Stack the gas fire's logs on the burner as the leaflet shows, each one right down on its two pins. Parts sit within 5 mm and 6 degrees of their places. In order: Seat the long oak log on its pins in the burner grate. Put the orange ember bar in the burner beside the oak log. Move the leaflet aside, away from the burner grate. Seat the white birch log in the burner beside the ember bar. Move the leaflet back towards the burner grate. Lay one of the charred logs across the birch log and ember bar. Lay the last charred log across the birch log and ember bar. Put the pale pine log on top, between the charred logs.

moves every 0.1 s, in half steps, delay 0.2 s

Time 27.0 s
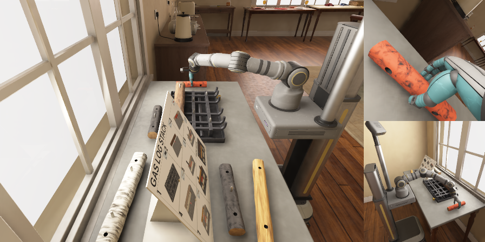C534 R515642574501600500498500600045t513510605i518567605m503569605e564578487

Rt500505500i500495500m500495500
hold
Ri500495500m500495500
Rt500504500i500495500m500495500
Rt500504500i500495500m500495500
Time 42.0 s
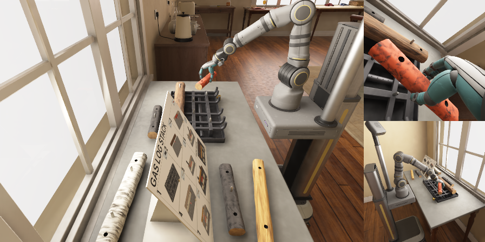C534 R530614517500600500410500543034t513515604i517561605m503562605e618527486

R436500377498454501500
R445504390498460501500
R453510410498466501500
R467516437498478501500
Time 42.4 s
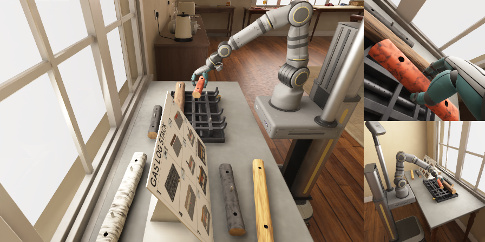C534 R521614499500600501402500520034t513515604i517561605m503562605e614528484

R480518462498486501500
R491512482
hold
hold
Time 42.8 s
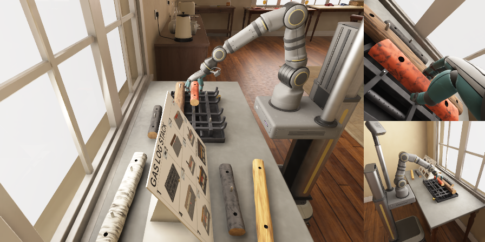C534 R514616487499600500400499504034t513515604i517561605m503562605e608529482

hold
hold
R501516502
R500532500499498498500t500517497
R498542501
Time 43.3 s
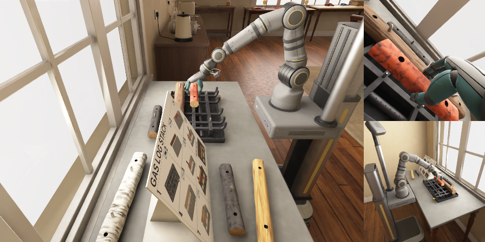C534 R514617486499600500400499503034t513515604i517561605m503562605e607530482

R500540503
R500534503500500500500
R501528502
R500524500
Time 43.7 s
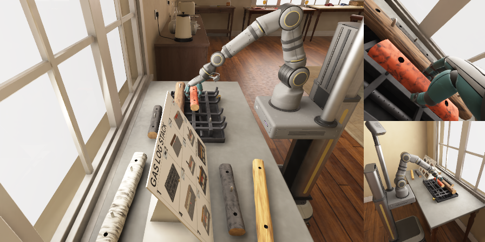C534 R514622486500600499400500502034t512515605i517561605m503562605e604531482

R500522500
R500520500
R500520500
R500522500
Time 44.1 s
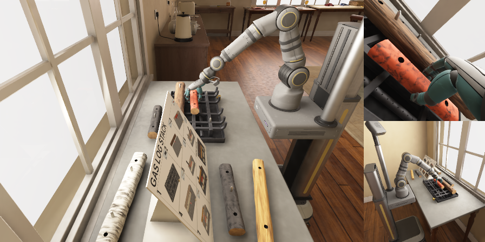C534 R514627486500600499400500502034t512515605i517561605m503562605e601532483

R500522500
hold
hold
R501502502
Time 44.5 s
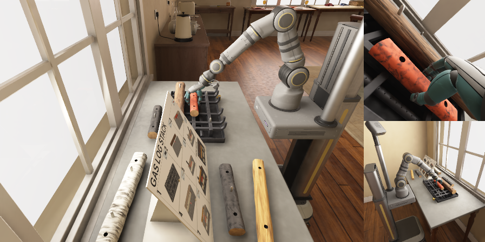C534 R514631486500600499400500502034t512515605i517561605m503561605e600533484

hold
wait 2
R500502500 E509500
E532500
E563500
